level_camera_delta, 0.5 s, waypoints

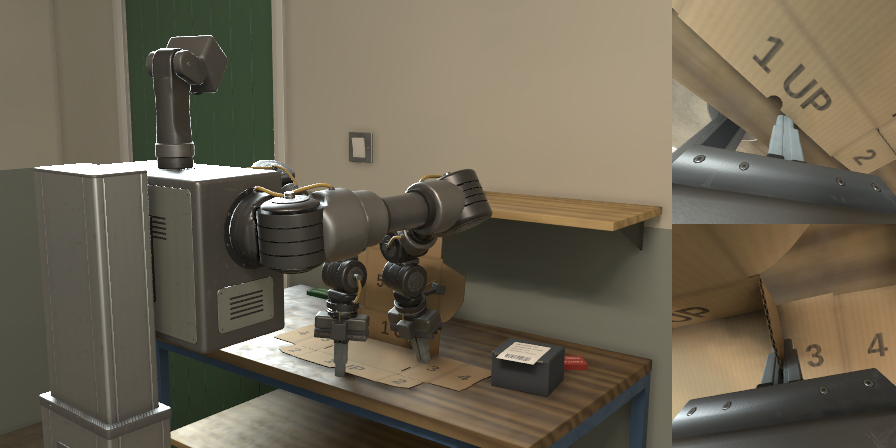R 190 581 1671, 23 94 27, 76 0 -65, 3. L 5 585 1600, -5 100 -4, 98 4 -18, 0. Base. Camera 598, 0 17 99, 100 1 0

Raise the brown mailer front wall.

R500519500498500501501 L507498508501499499501 B500500500
